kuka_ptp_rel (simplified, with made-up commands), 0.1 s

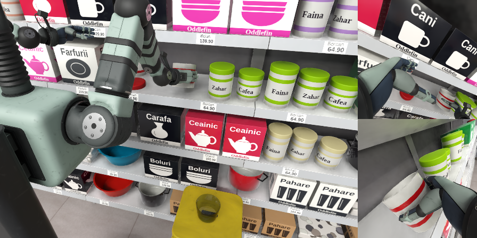R joints 147 2 4 119 26 39 101, 611 -255 1134, 86 35 -36, 35 -93 -8, 81, tips 13 -9 103, 16 95 99, 2 93 104, -11 94 100. L joints 145 57 76 140 45 28 50, 454 70 1317, 41 -89 -18, -91 -41 -3, 81, tips 13 10 103, 18 -89 104, 3 -89 105, -11 -90 102. Torso joints 772. Camera -316 -512 1522, 80 24 -55, 29 -96 0

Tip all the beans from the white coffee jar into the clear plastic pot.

R: PTP_REL {A1 3.58, A2 4.38, A3 -3.87, A4 3.76, A5 -7.14, A6 -0.02, A7 -9.83}
R: GRIP(75.4)
L: PTP_REL {A1 -0.05, A2 0.04, A3 -0.02, A4 -0.04, A5 -0.06, A6 -0.01, A7 -0.10}
